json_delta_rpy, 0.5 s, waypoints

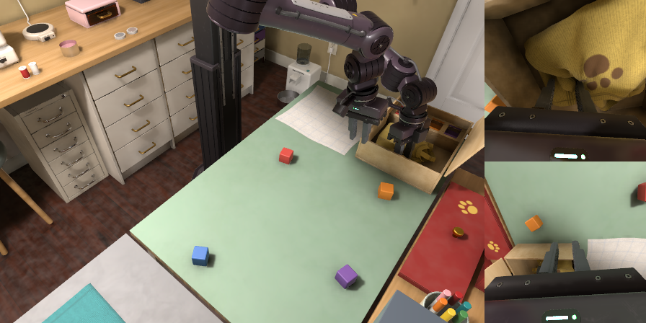R 518 -135 157, 14 10 -98, -99 3 -14, 22. L 618 9 32, 15 -5 -99, 36 93 0, 34. Base. Camera 713 -846 759, -45 54 -72, 77 63 -1

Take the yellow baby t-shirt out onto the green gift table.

{"right": {"position": {"x": 0.1, "y": 0.2, "z": -0.1}, "rotation": {"roll": -0.1, "pitch": 0.1, "yaw": 0.0}}, "left": {"position": {"x": 2.3, "y": 6.1, "z": -0.3}, "rotation": {"roll": 0.1, "pitch": 0.1, "yaw": 0.0}, "grip": 0.13}, "base": {"forward": 0.0, "left": 0.1, "turn_left": 0.0}}
